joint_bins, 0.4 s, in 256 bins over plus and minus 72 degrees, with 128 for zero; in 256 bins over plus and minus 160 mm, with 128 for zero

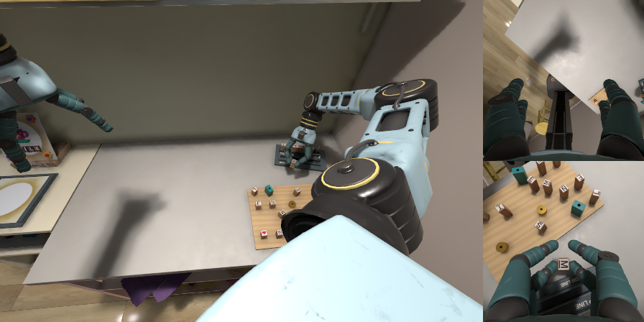R joints 48 93 -82 69 130 -82 -48, 282 -549 904, -11 52 -85, 98 20 -1, 13, tips 19 -15 131, 19 14 131, -19 15 131, -19 -15 131. L joints 122 -4 -106 48 -54 98 -39, 514 -31 1225, 0 0 -100, 0 -100 0, 112, tips 19 66 131, 19 -66 131, -19 -66 131, -19 66 131. Torso joints 763. Base. Camera 106 -61 1459, 44 -48 -76, -74 -68 0

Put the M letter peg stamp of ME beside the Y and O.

126 130 127 126 141 139 146 30 128 128 128 128 128 128 128 128 128 128 129 128 128 128 128 128 128 128 128 255 128 128 128 128 128 128 128 128 128 128 128 128 128 128 128 128
